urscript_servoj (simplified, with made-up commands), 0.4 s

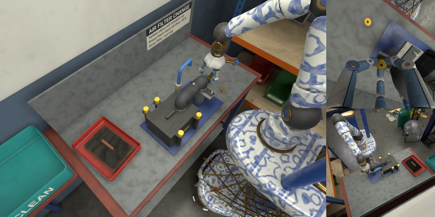R joints 43 25 40 119 -23 43 -80, 444 -66 978, 0 1 -100, 0 100 1, 19, tips 0 -16 146, 16 9 146, -16 9 146. Torso joints 588. Base. Camera 161 575 1725, 36 -39 -85, -73 -69 1
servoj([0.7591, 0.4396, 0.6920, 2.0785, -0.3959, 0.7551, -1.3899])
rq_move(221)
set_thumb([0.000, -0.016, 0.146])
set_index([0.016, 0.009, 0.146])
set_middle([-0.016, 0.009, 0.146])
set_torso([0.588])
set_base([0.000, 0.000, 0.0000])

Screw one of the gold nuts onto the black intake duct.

servoj([0.7490, 0.4512, 0.6814, 2.0841, -0.4098, 0.7389, -1.3777])
rq_move(249)
set_thumb([0.000, 0.000, 0.138])
set_index([-0.005, -0.003, 0.133])
set_middle([0.004, -0.001, 0.135])
set_base([0.000, 0.000, 0.0002])
